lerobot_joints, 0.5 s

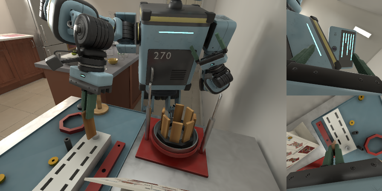R joints 129 49 -120 98 90 -77 82, 528 -338 1094, 23 -17 -96, -60 -80 0, 7. L joints -1 12 -10 140 -32 62 -137, 193 113 1234, -18 -58 79, 57 59 56, 110. Torso joints 501. Base. Camera 850 -213 1337, -86 7 -50, 7 100 3
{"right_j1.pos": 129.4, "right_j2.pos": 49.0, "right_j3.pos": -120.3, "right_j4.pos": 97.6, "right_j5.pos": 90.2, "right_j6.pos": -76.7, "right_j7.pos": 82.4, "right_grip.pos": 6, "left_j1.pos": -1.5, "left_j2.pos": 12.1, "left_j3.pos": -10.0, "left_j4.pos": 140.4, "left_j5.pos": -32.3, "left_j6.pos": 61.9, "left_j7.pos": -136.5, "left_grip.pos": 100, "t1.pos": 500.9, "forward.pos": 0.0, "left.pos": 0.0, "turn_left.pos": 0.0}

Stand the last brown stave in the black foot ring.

{"right_j1.pos": 133.8, "right_j2.pos": 41.9, "right_j3.pos": -117.6, "right_j4.pos": 112.0, "right_j5.pos": 95.3, "right_j6.pos": -83.3, "right_j7.pos": 112.5, "right_grip.pos": 0, "left_j1.pos": -1.7, "left_j2.pos": 12.0, "left_j3.pos": -10.0, "left_j4.pos": 140.2, "left_j5.pos": -32.2, "left_j6.pos": 62.1, "left_j7.pos": -136.6, "left_grip.pos": 100, "t1.pos": 501.9, "forward.pos": -0.1, "left.pos": -0.2, "turn_left.pos": 0.0}
